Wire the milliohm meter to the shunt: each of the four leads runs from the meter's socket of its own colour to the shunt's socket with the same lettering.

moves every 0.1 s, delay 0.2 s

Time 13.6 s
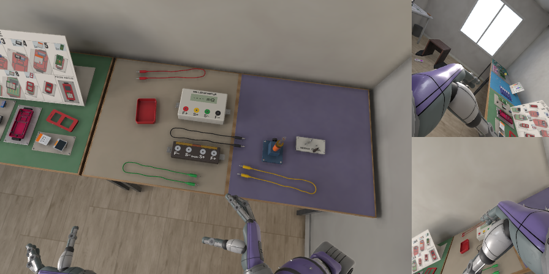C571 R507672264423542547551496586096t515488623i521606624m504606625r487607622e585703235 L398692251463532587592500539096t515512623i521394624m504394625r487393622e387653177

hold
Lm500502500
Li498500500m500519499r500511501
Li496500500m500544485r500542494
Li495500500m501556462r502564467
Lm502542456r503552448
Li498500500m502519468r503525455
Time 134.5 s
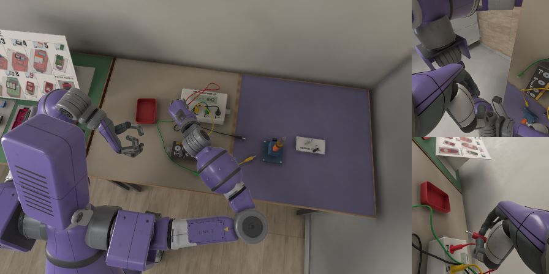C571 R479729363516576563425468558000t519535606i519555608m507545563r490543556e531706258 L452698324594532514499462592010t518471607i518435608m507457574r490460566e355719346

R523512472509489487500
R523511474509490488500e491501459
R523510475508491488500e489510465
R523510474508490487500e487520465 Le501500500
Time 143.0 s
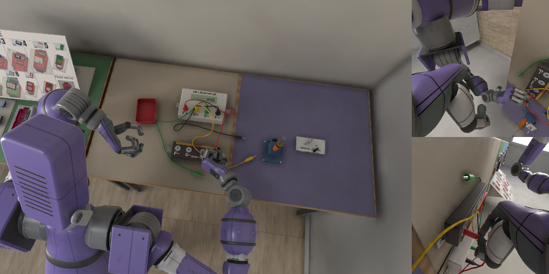C571 R507748331513534593401501514000t516538606i519554609m507544569r490541561e515726212 L452698324594532514499462592010t518471607i518435608m507457574r490460566e355719346

R501513498t502507497i501490494m500500498
R502515498t501508496r500500499
Rt501509495i499489493r500500498
hold
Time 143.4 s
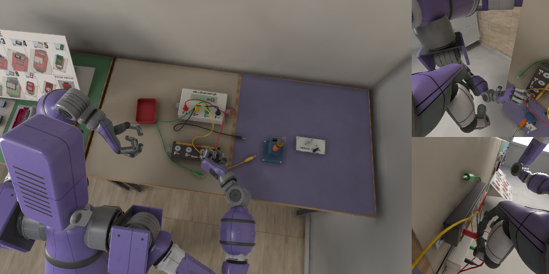C571 R507747332513532594401501514000t518536606i524553609m507544567r490542560e515726213 L451698323594531514499461592010t518471607i518435608m507457574r490460566e355719346

Rt501512495m500501498
Rt503512495i502489493r500501499
hold
Rt503512493i503486491m500500499r500501499
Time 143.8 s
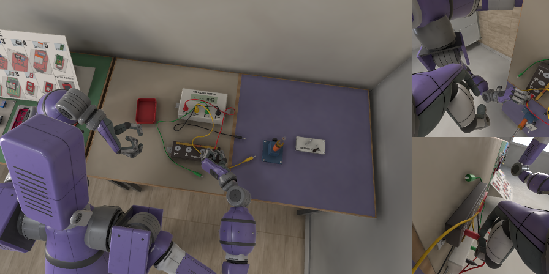C571 R507748331513533594401501514000t516538606i519554608m507544565r490542558e515726212 L451698323594532514499461592010t518471607i518435608m507457574r490460566e355719346

R501510499t503510494i502488492 L499499502499499500500
R500505500t502502499i501497496m500500502r500499503 L494498503497498501500
R500502500t502494500i499507499m499498508r501497507 L486495505494495501500
Rt501491501i498511499r500499507 L478492508491491501500
R499501497t501489502i498511500m500499507r500499506 L471489509488489501500
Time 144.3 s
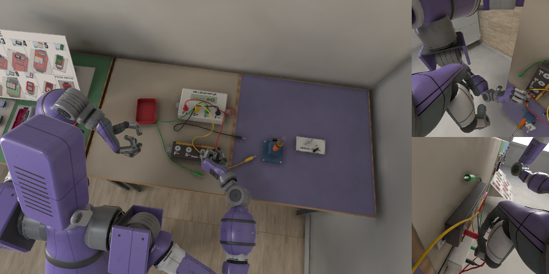C571 R507748331513534593401501514000t517538606i520554609m507545564r490543557e515726212 L450698324594532515498463593010t518471607i518435608m507457574r490460566e354720346

R499497494t500494501m500501503 L467488509486488501500
R499493491t500498500i500502500 L466489510486487501500e465499493
R499488489t500501499i500499500m500501501 L466491511486487501500e463498491
R498479493i500499500m500500501 L467492510487488501500
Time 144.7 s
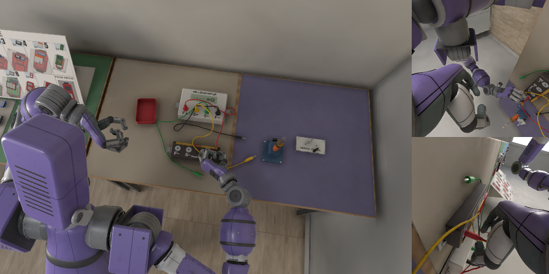C571 R507748330513534593401501514011t518528607i517565608m506543573r490540565e514726211 L438694328590537523484479596010t518471607i518435608m507457574r490460566e343720344

R500469501 L467494510487488501500
R501466513 L467495511486488502500
R503469523 L467497512486487502500
R504477527 L467498511486487501500
